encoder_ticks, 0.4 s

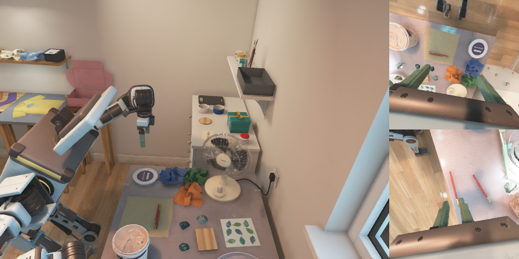R joints 140 98 -100 122 -88 97 -65, 351 -483 138, 0 0 -100, 100 0 0, 24. L joints 150 23 -76 86 -64 115 -108, 461 105 407, 0 0 -100, 0 100 0, 110. Torso joints 335. Base. Camera 683 -988 1129, 1 86 -52, 100 3 6
3636,3159,905,3442,1047,3154,1312,24,3752,2313,1189,3031,1325,3357,825,110,335,0,0,2048

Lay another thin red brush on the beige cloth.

3614,3188,798,3426,970,3047,1270,24,3753,2312,1189,3030,1326,3358,825,110,335,0,0,2048
